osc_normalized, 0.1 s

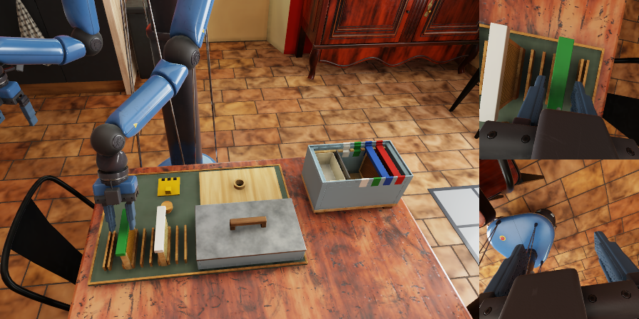R 364 -376 202, 0 0 -100, 0 -100 0, 94. L 654 34 127, 42 8 -91, 20 -98 0, 38. Base. Camera 1110 353 843, -71 -4 -70, -8 100 2

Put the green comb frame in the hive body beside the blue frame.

[0.000, 0.000, 0.000, 0.000, 0.000, 0.000, -1.00, 0.000, 0.002, -0.025, 0.000, 0.000, 0.000, 0.19, 0.000, 0.000, 0.000]
